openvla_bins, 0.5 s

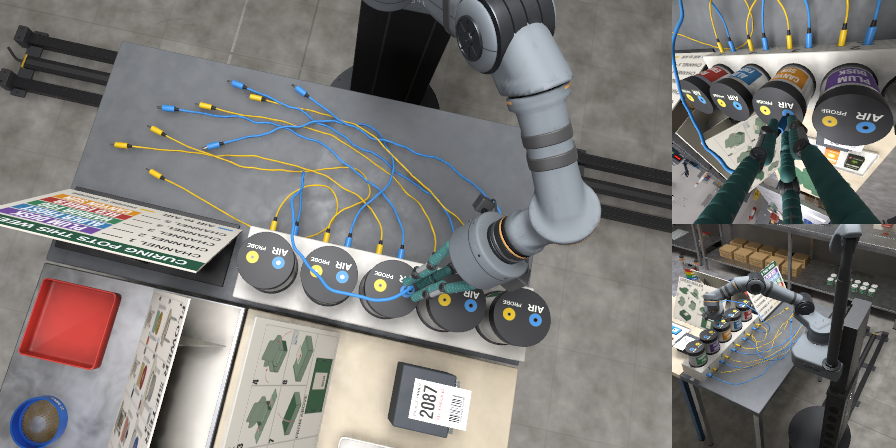R 139 107 816, -48 41 78, 75 -28 60, 17. Base. Camera 1058, 3 -20 -98

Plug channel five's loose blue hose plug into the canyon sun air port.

127 129 134 128 128 128 1 128 128 128
